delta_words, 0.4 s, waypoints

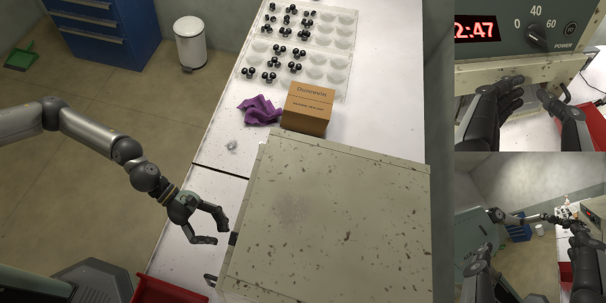R -367 481 -177, 2 7 100, 96 27 -4, 126, tips 0 -75 145, 23 74 147, 0 74 147, -23 74 147. L -42 770 217, 75 45 -48, -55 2 -84, 20, tips 0 20 144, 23 -18 147, 0 -18 146, -23 -18 147. Camera 1084, -2 86 52, 100 2 0

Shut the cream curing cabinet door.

R left 1 away 1 tipaway 0 L right 12 near 12 tipnear 1 open 1t500501500i500500500m500500500r500500500
